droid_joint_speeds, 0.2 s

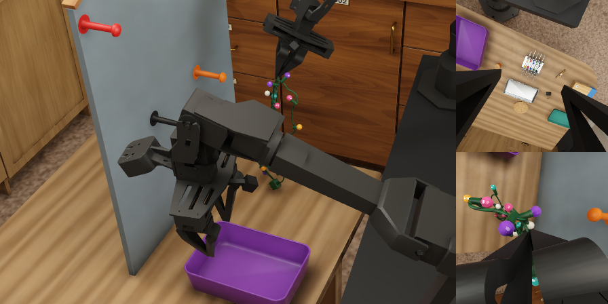R joints 47 6 92 -12 54 123, 412 -138 315, 44 23 -87, 83 27 49, 0. L joints -1 -18 85 2 113 2, 301 469 455, -1 -3 -100, -5 100 -3, 66. Camera -32 1136 1177, 32 -72 -62, -93 -35 -8

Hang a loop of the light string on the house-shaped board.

[-0.04, -0.11, -0.20, -0.21, -0.11, 1.04, 1.00, 0.00, 0.00, 0.00, 0.00, 0.00, 0.00, 0.00]
